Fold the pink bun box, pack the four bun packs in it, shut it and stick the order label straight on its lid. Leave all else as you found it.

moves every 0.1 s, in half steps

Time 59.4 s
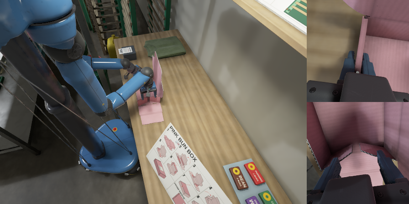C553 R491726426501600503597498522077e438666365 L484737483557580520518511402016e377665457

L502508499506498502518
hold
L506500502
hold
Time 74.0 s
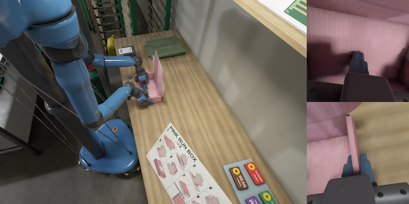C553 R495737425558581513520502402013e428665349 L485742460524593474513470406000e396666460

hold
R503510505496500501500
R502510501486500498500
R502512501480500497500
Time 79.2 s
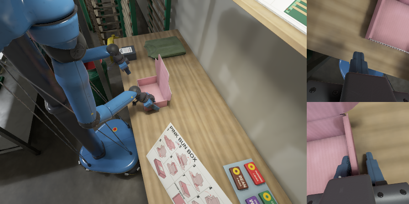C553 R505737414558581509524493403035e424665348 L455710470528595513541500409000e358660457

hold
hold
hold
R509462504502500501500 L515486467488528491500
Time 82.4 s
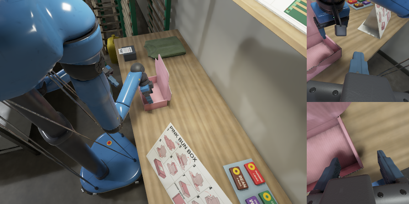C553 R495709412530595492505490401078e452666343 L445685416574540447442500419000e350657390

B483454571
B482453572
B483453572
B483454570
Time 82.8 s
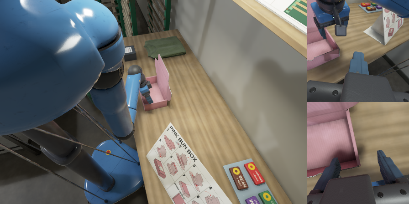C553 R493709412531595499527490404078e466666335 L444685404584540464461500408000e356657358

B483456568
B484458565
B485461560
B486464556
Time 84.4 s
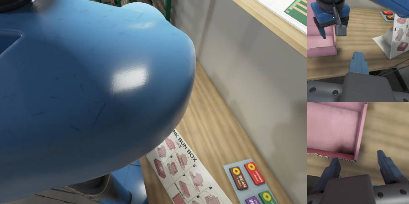C553 R489709411529595509559490420078e493666329 L446685387591540496496500400000e382657310

R532450499507494495500
R563400503514488491500
R570382511517486489500
R567380521519486489500
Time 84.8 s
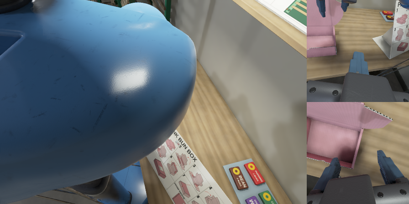C553 R502688413533592522565495424078e493666327 L446685387591541496496500400000e382657310

R568380529521488488500
R571382538521490486500
R579390544516488486500
R590406550512486485500
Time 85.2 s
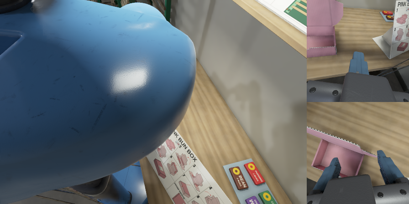C553 R516666420538585537571499430078e493666336 L446685387591540496496500400000e382657310

R606440551500484487500
R616474550488484490500
R620508540479482495500
R622532526473478501500
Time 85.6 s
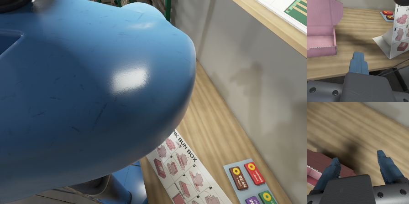C553 R544660431537586534581488442078e500663352 L446685387591541496496500400000e382657310

R621548506471478508500
R617556488472478512500
R610560469476476515500
R603560450479476518500
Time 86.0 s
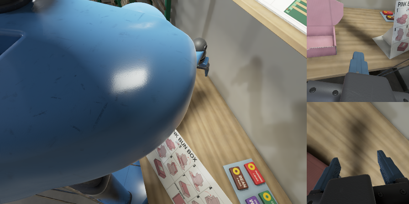C553 R569673426523595521591487460078e514658359 L446685387591541496496500400000e382657310

R597560433484476521500
R588558420488476519500
R578554408493476517500
R569550401498476518500
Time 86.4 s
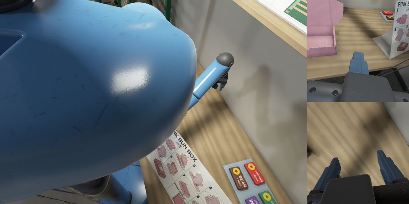C553 R588686408504599516598499479078e525656355 L446685387591541496496500400000e382657310

R560548394502476516500
R553546387505476513500
R545546384507480508500
R541546383508482506500
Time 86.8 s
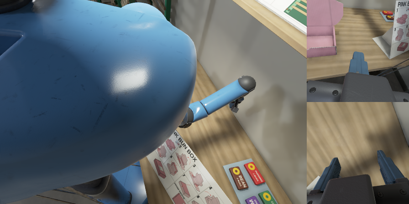C553 R599696383492598520600509496078e531656345 L446685387591541496496500400000e382657310

R538546380506484506500
R535544377506488504500
R531546378505492502500
R526548376503492501500
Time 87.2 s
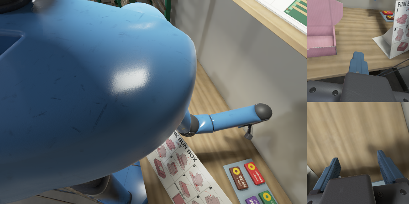C553 R606705359487596524599512505078e535656334 L446685387591541496496500400000e382657310

R521548376502494499500
R519546374501496497500
R514546374502494493500
R510548373503494490500
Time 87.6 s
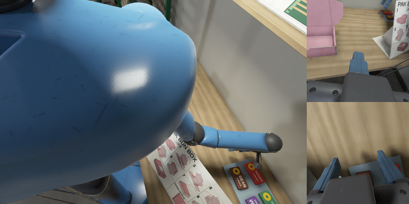C553 R610718327488596527599510511078e538654324 L446685387591541496496500400000e382657310

R503548373505492485500
R501546379506492481500
R497538397506492481500
R498528422504492482500
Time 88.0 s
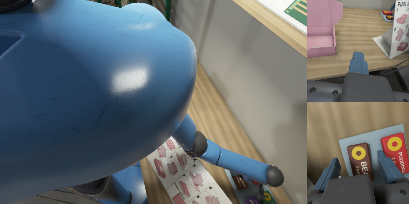C553 R610726305497595531599498516078e538652313 L446685387591541496496500400000e382657310

R500514458502496487500
hold
hold
R501500502
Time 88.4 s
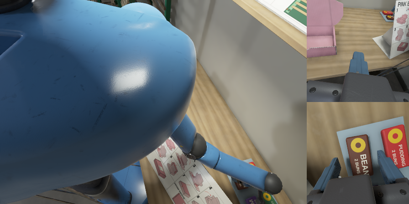C553 R610728299502595532598492518078e537652310 L446685387591541496496500400000e382657310

R502504499
R506526494500504500500
R511550490500506500500
R508550493
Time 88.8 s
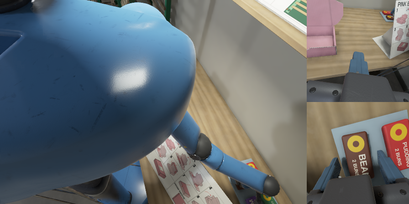C553 R611734298502595532598492516078e541650308 L446685387591540496496500400000e382657310

R503536497500502500471
R500520500
hold
hold
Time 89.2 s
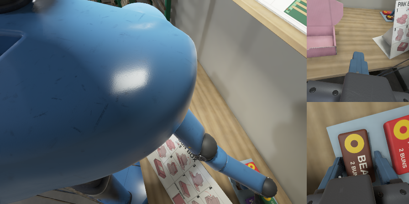C553 R612739298503595532599492515059e545647307 L446685387591541496496500400000e382657310

hold
hold
R500498500
R500486500
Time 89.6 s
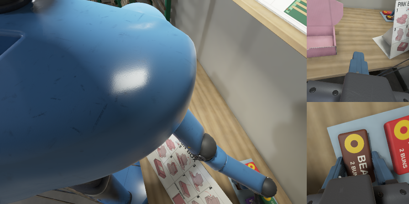C553 R611739298502595532599492515056e544647307 L446685387591541496496500400000e382657310

R500470500500500500490
R500450500
R499438509
R497438552502504512500
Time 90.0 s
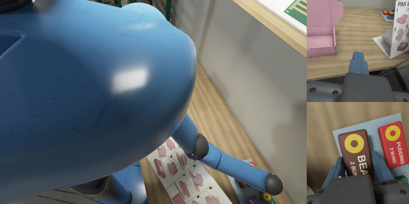C553 R611728300502595532599493514056e539651310 L446685387591541496496500400000e382657310

R495446599502508525500
R495450621501510525500
R494452625501508521500
R492452626502506516500
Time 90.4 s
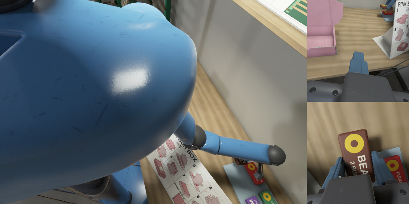C553 R610717326488594532599510508056e539653319 L446685387591541496496500400000e382657310

R487452624502506512500
R484452622501504508500
R483452623502504506500
R479452624
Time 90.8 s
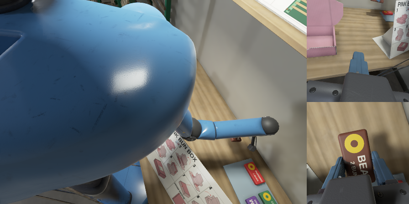C553 R607706353485593533599515504056e537655329 L446685387591541496496500400000e382657310

R476452623503504501500
R473450620503506501500
R469448620503506501500
R465446615502508499500
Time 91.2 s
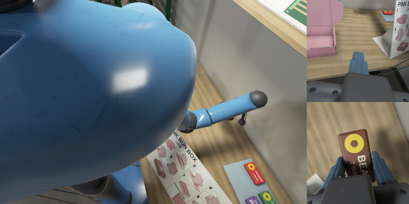C553 R601695380486593534599515500056e533656338 L446685387591541496496500400000e382657310

R461442612501510497500
R457442611503512497500
R454440608503514497500
R446440604503516497500
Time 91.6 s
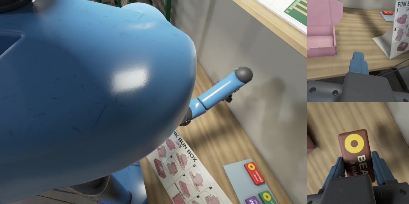C553 R591682404492593536599512490056e530656347 L446685387591541496496500400000e382657310

R440440600505516496500
R432444595505516496500
R424444589505516496500
R415446582507516495500
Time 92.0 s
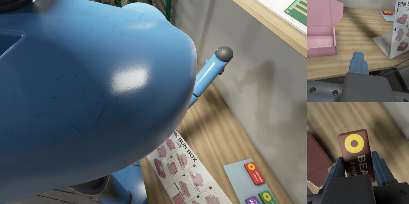C553 R577671422500592539597509479056e524656355 L446685387591541496496500400000e382657310

R407450574509514497500
R399454562509514497500
R391456552509512497500
R385460541511510496500
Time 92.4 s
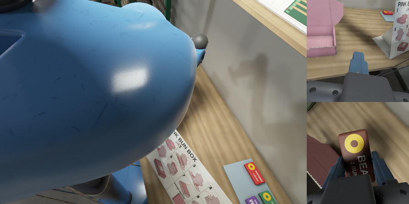C553 R552659438508589546594507468056e515658360 L446685387591541496496500400000e382657310

R382462532512512498500
R379468518513512500500
R376474509511512502500
R374482498510512505500
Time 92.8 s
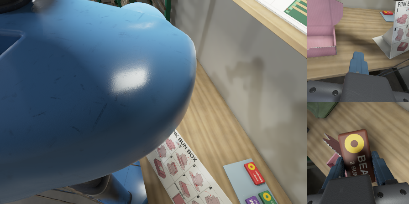C553 R524653442514584552591511459056e503661358 L446685387591541496496500400000e382657310

R376494487509516507500
R380514479505520509500
R389536474500524511500
R408566476492530513500
